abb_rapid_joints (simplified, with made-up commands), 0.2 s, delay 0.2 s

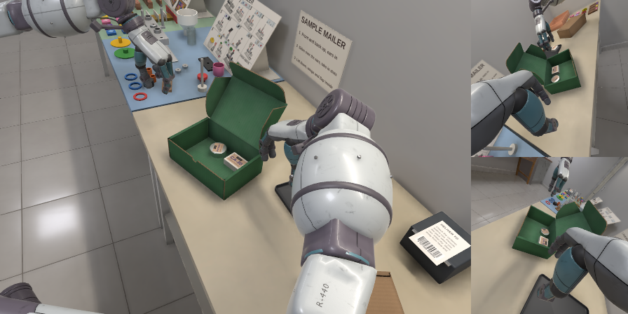R joints 125 56 -82 89 116 -70 -49, 792 -262 123, 2 0 -100, 21 98 1, 86, tips 22 5 153, 30 111 154, 5 111 154. L joints 121 58 -74 103 104 -68 -24, 743 203 153, 0 0 -100, -39 92 0, 23, tips 21 -28 153, 22 -88 155, 9 -54 92. Torso joints 274. Base. Camera 285 -591 690, 53 51 -68, 73 -68 6
T_ROB_R: MoveAbsJ [124.8,56.1,-82.3,89.1,115.6,-69.5,-48.9], v10, fine, tool0;
T_ROB_R: g_MoveTo 85.9;
T_ROB_R: Set_thumb [21.5,4.6,152.9];
T_ROB_R: Set_index [30.2,110.7,154.4];
T_ROB_R: Set_middle [5.4,111.1,154.0];
T_ROB_L: MoveAbsJ [120.8,57.6,-73.6,102.7,104.1,-67.6,-24.1], v10, fine, tool0;
T_ROB_L: g_MoveTo 23.2;
T_ROB_L: Set_thumb [21.2,-27.8,152.9];
T_ROB_L: Set_index [22.1,-88.3,154.8];
T_ROB_L: Set_middle [8.9,-54.4,92.5];
Set_torso [274.1];
Set_base [0.0,0.0,0.0];

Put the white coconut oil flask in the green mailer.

T_ROB_R: MoveAbsJ [124.7,60.3,-83.0,84.8,113.1,-66.8,-44.9], v300, fine, tool0;
T_ROB_R: g_MoveTo 86.3;
T_ROB_R: Set_thumb [21.6,4.9,153.0];
T_ROB_R: Set_index [30.2,111.0,154.4];
T_ROB_R: Set_middle [5.4,111.4,154.0];
T_ROB_L: g_MoveTo 23.4;
T_ROB_L: Set_thumb [21.2,-28.1,153.2];
T_ROB_L: Set_index [21.8,-88.6,154.8];
T_ROB_L: Set_middle [8.8,-54.6,92.5];
